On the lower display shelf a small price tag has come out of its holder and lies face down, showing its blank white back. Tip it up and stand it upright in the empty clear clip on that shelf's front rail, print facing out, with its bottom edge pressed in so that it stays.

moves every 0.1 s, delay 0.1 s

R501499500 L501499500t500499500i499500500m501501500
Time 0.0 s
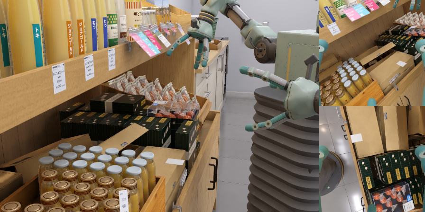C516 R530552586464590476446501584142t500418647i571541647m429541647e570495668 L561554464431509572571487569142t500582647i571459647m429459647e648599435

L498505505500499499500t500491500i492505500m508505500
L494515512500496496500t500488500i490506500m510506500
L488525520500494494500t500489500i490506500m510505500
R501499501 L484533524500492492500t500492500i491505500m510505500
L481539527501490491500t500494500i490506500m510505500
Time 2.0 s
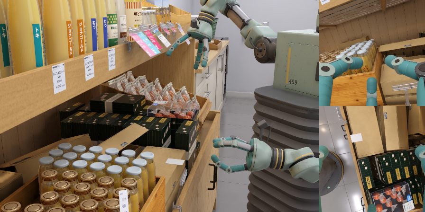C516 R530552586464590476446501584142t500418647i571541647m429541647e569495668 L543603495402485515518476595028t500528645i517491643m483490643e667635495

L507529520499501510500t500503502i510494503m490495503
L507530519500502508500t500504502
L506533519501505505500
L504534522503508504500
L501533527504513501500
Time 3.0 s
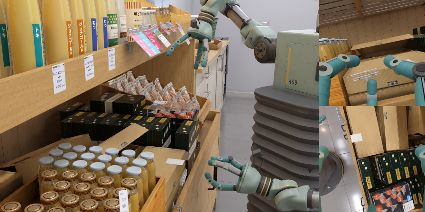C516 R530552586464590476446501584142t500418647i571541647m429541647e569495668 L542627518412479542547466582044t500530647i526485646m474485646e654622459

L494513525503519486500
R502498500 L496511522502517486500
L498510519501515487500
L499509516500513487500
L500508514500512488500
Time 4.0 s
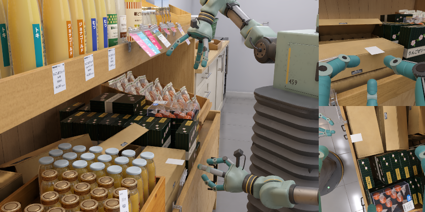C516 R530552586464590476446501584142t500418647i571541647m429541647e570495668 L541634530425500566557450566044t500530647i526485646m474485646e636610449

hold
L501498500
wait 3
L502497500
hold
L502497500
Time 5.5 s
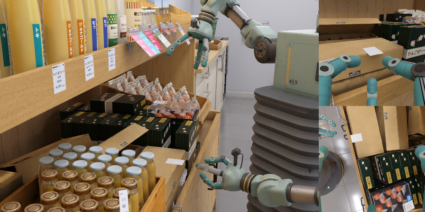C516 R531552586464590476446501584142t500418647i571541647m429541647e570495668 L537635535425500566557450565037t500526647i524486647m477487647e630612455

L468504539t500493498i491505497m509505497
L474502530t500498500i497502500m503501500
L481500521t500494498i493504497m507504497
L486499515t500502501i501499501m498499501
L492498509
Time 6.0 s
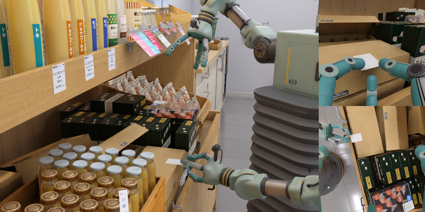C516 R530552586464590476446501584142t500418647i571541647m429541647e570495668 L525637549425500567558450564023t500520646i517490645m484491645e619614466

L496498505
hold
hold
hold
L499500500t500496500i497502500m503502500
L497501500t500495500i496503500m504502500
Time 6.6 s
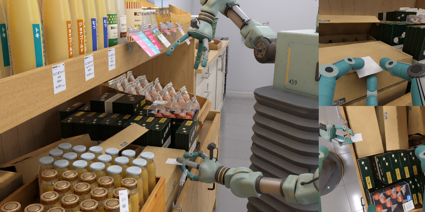C516 R530552586464590476446501584142t500418647i571541647m429541647e570495668 L524637550425500566557450564029t500523647i519489646m481489646e618614468

Lt500495500m504502500
Lt500495500i496503500m504502500
Lt500495500i496502500m504502500
Lt500495500i496502500m504502500
Lt500495500i496502500m504502500
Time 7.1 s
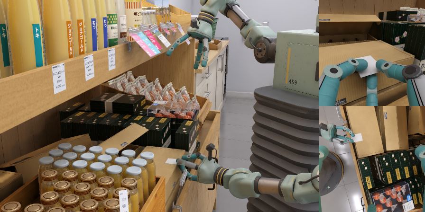C516 R530552586464590476446501584142t500418647i571541647m429541647e570495668 L523637550425500566558450564013t500514647i513493647m487493647e617614468

Lt500495500i496502500m504502500
Lt500495500i496502500m505502500
L501498500t500495500i496503500m505502500
L501497500t500495500i495503500m505503500
L501495500500500499500t500500499i495503500m501500500
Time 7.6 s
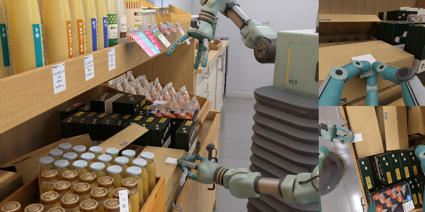C516 R530552586464590476446501584142t500418647i571541647m429541647e570495668 L523637550425500566558450564002t500507648i508496647m491495648e617614468

L501488499499500497500t500493496i492504495m509505495
L501479498498500493500t500481488i478512482m523513482
L502473497497501488500t500472480i468518469m534520469
L502469495496501483500t500470477i466519465m535521465e520517509
L503469491494502480500t500472478i467519466m534520466e512511508
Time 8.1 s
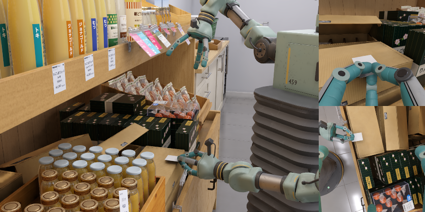C516 R530552586464590476446501584142t500418647i571541647m429541647e570495668 L522632550426507567553446565000t500505646i505497646m493496646e622617469

L501468487493501477500e497499501
L500470483493500475500t500472479
L499471482493500474500
L499472481493500474500
L499474480493501474500
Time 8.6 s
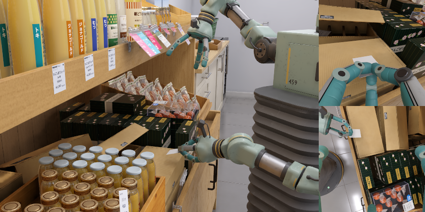C516 R530552586464590476446501584142t500418647i571541647m429541647e570495668 L522622545433534566537438569000t500505645i505496646m493495646e617613466

L499475479493501474500
L499478477493501474500
L498480476493501474500
L497482475493501474500
L497483474493501474500
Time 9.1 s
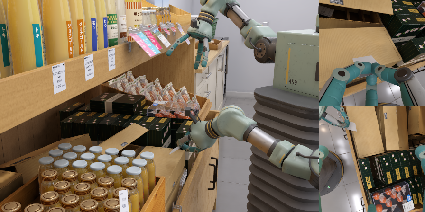C516 R530552586464590476446501584142t500418647i571541647m429541647e570495668 L522614537450560562515435575000t500505645i505496646m493495646e604595458

L497484474493501475500
L497487474494501475500
L496489473494501475500
L496491473494501474500
L496493473493501474500
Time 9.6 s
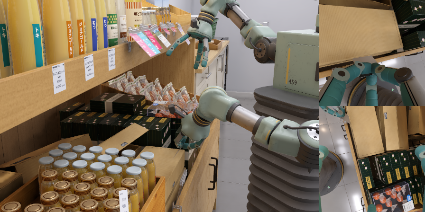C516 R530552586464590476446501584142t500418647i571541647m429541647e570495668 L521610527475578557495440580000t500505645i505496646m493495646e593577456

L497495474493501474500
L497498475493501475500
L497500475494501476500
L497503475494501478500
L498502479496501484500
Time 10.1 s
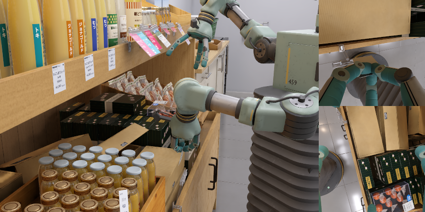C516 R530552586464590476446501584142t500418647i571541647m429541647e570495668 L520610516506586550476453585000t500505645i505496646m493495646e583562464

hold
L501499493499500496500
hold
hold
hold
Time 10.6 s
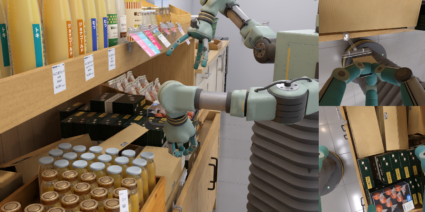C516 R530552586464590476446501584142t500418647i571541647m429541647e570495668 L520611512514586548473456586000t500505645i505496646m493495646e580559468

L502505503495500501500
L503510505491500501500
L503513505490500501500
L503512503
L503510501
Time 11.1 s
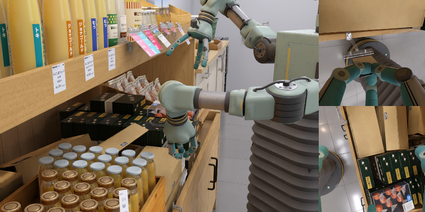C516 R530552586464590476446501584142t500418647i571541647m429541647e570495668 L520614513514590541473463589000t500505645i505496646m493495646e580559470

L502508501
L502506501
L502505500
L502504500
L502504500
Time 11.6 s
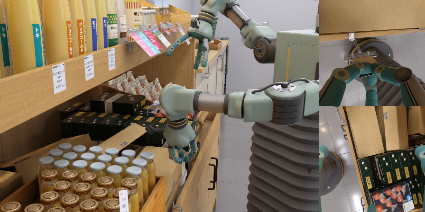C516 R530552586464590476446501584142t500418647i571541647m429541647e570495668 L520617514513591540473465590000t500505645i505496646m493495646e580561470

hold
hold
Li467519467
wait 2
L502502500
L502503500
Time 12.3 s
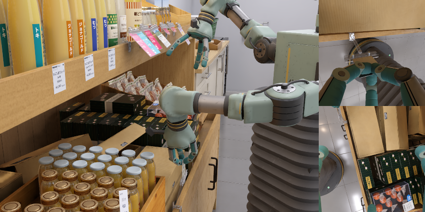C516 R530552586464590476446501584142t500418647i571541647m429541647e570495668 L520618514513591540473465590000t500505645i505496646m493495646e580561470

L502505500
L502505500
L502505500
L502505500
hold
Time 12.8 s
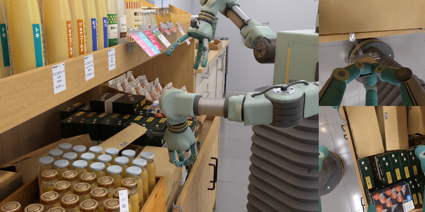C516 R530552586464590476446501584142t500418647i571541647m429541647e570495668 L520620514513591540473465589000t500505645i505496646m493495646e580562470

Lm534520467
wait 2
L502502500t500485491i481511486m519512486
L502501500t500499500i499500500m501500500
L502500500t500501500i501499500m499499500
L502498499t500502500i502499500m499499500
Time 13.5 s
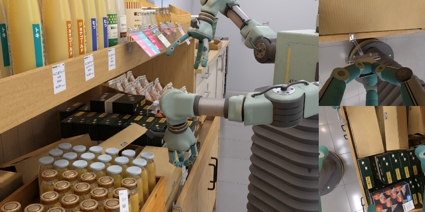C516 R530552586464590476446501584142t500418647i571541647m429541647e570495668 L520620514513591540473465589001t500507646i507496646m491495647e580562471

L502489495t500503499i502498499m498498499
L503479490501500502500t500508500i506496500m494496500
L509467483502500507500t500519500i514492500m485491499
L518461477504500512500t500524500i520489500m480489500e525497451
L530462473505500515500t500525500i523487500m479488500
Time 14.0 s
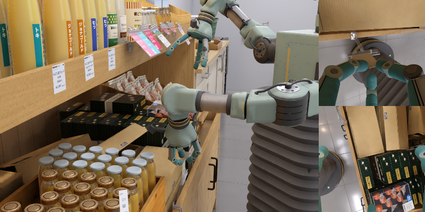C516 R530552586464590476446501584142t500418647i571541647m429541647e570495668 L521613510509591541475462589032t500525646i519489646m478487646e583560463

L540467472505500515500i517491501m486492501
L544475475505500514500
L541481480504500511500
L530489488i501499500
hold
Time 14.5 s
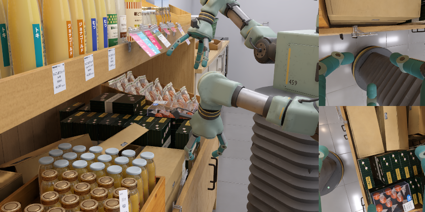C516 R531552586464590476446501584142t500418647i571541647m429541647e570495668 L535604501493589546482454587066t500541646i536480647m465479647e601563442

L508497498
hold
hold
L502499499500501501500
hold
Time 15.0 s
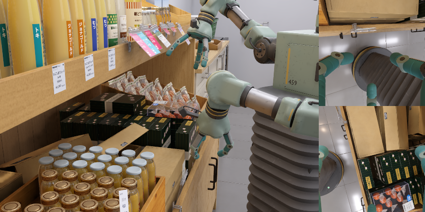C516 R530552586464590476446501584142t500418647i571541647m429541647e570495668 L537603501492588546482453587066t500541646i536479647m465479647e602564441

hold
L502500499502500508500
L502502497505500515500
L502503496507500522500
L503504495508500525500
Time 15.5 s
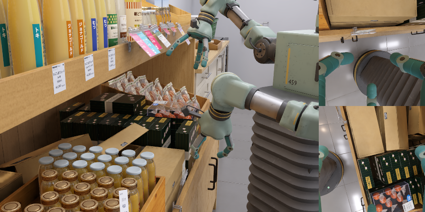C516 R530552586464590476446501584142t500418647i571541647m429541647e570495668 L536604500479584550491447585066t500541646i536479647m465479647e607568438

L503504495508500526500
L502504495508500526500
L502504495508500526500
L502504496508500526500e541542498
L502505495508500526500
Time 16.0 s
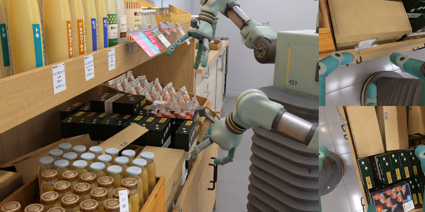C516 R530552586464590476446501584142t500418647i571541647m429541647e570495668 L536605499456569557508440579066t500541646i536479647m465479647e623582434

L502505495508499525500
L502503496506499519500
hold
hold
hold
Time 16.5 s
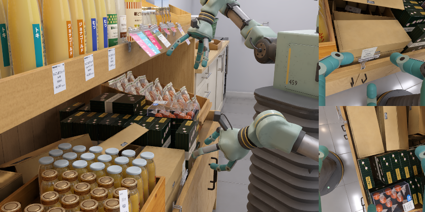C516 R530552586464590476446501584142t500418647i571541647m429541647e570495668 L536607498441553561522438575066t500541646i536479647m465479647e633593435

hold
L501499500
L500499500500501498500t500497501i496502500m504503500
L493498503499501492500t500489501i489506500m510506500
L485497506497501484500t500488500m511506500
L479496508496501478500t500487500i489507500m511506500
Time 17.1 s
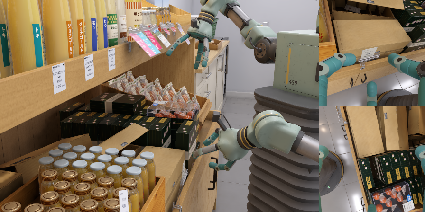C516 R531552586464590476446501584142t500418647i571541647m429541647e570495668 L534607498445557561519437575048t500532647i528484647m472484647e629591435

L477496508495501474500t500495498i495503498m505503498
L478497508495501473500t500486495i483510492m517510492
L479498509494501473500t500498499i497502499m503502499
L481500509494501473500t500489496i486508494m514508494
L483501509494501473500t500503503i505497504m495497504
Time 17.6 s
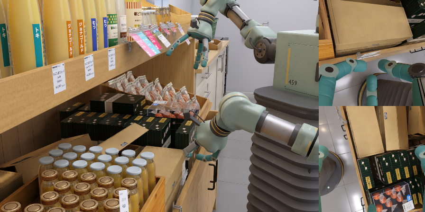C516 R530552586464590476446501584142t500418647i571541647m429541647e570495668 L526607501469576558498439579020t500520644i515491643m485491643e608576441

L484503509495501473500t500496499i495503498m505503498
L486505510495501473500t500505503i507496504m492496504
L488507510495501473500
L490510512495501474500
L492517515496501479500
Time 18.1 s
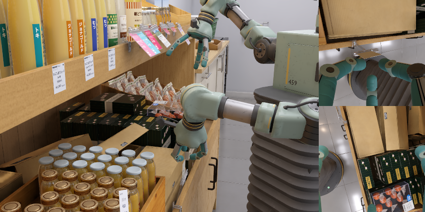C516 R530552586464590476446501584142t500418647i571541647m429541647e570495668 L521610505500585553479448583027t500522646i518489646m481489646e589564455

L494524519497501486500
L497526519
L500523516499500497500
L502516510
hold
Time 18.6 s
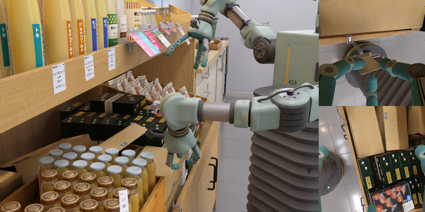C516 R530552586464590476446501584142t500418647i571541647m429541647e570495668 L519619511511585551473453584029t500522646i519489646m480489646e582564467

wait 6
L502499499
hold
hold
L504500499t500496500i496502500m504502500
L505500498
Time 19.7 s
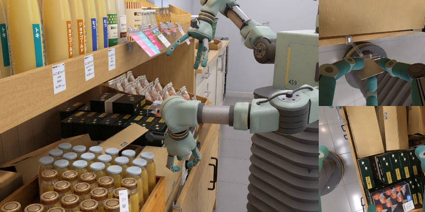C516 R530552586464590476446501584142t500418647i571541647m429541647e570495668 L520620512511585551473453584027t500522646i518489646m481489646e582565467

L505500498t500495500i496502500
Lt500496500i496502500m504502500
Lt500496500i496502500m504502500
L502499500t500496500i496503500m504502500
Lt500496500i496503500m504502500
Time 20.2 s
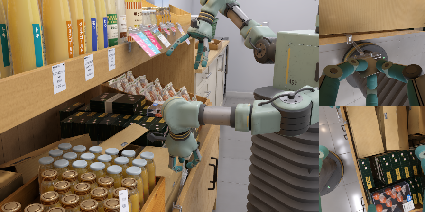C516 R530552586464590476446501584142t500418647i571541647m429541647e570495668 L520621511511585551473453584015t500515646i513492646m486492646e583566466

Lt500496500i496503500m504502500
Lt500496500i496502500m504503500
Lt500495500i496502500m504503500
Lt500495500i496502500m504503500
Lt500495500i495503500m501500500
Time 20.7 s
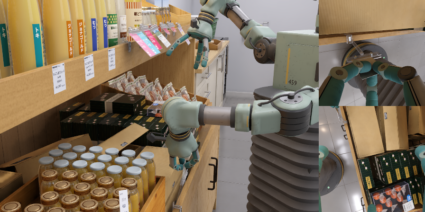C516 R530552586464590476446501584142t500418647i571541647m429541647e570495668 L520621511511585551473453584003t500509647i508495647m491495647e583566466

L502497500t500495497i492505495m509505495
Lt500484489i478512483m523513483
L502497500t500474480i468518468m534519469
L501497499t500472479i467519466m535520466
Li467519466
